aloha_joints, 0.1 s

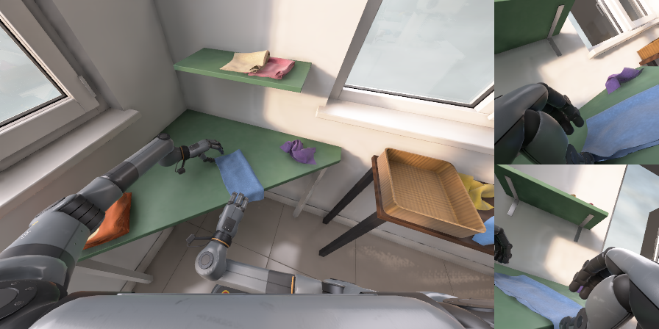R joints 8 6 -76 79 -78 -97 122, 419 51 819, 80 -12 -59, 49 -45 75, 35, tips 17 21 124, 26 72 125, 6 73 124, -15 72 121. L joints 38 44 -40 65 138 -43 -83, 662 144 817, 24 -57 -78, -47 64 -61, 35, tips 17 -21 123, 26 -73 124, 6 -73 124, -15 -73 121. Torso joints 648. Base. Head 0 50. Camera 127 0 1398, 64 0 -77, 0 -100 0
[0.656, 0.767, -0.700, 1.128, 2.405, -0.752, -1.443, 0.37, 0.017, -0.021, 0.123, 0.026, -0.073, 0.124, 0.006, -0.073, 0.124, -0.015, -0.073, 0.121, 0.137, 0.096, -1.325, 1.382, -1.360, -1.687, 2.132, 0.36, 0.017, 0.021, 0.124, 0.026, 0.072, 0.125, 0.006, 0.073, 0.124, -0.015, 0.072, 0.121, 0.648, 0.000, 0.000, 0.000, 0.001, 0.881]

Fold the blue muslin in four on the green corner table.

[0.642, 0.786, -0.688, 1.140, 2.409, -0.764, -1.444, 0.37, 0.017, -0.020, 0.123, 0.025, -0.073, 0.124, 0.006, -0.072, 0.124, -0.015, -0.073, 0.121, 0.138, 0.069, -1.331, 1.362, -1.365, -1.695, 2.128, 0.36, 0.017, 0.020, 0.123, 0.026, 0.073, 0.124, 0.006, 0.072, 0.124, -0.015, 0.072, 0.121, 0.648, 0.000, 0.000, 0.000, 0.001, 0.881]
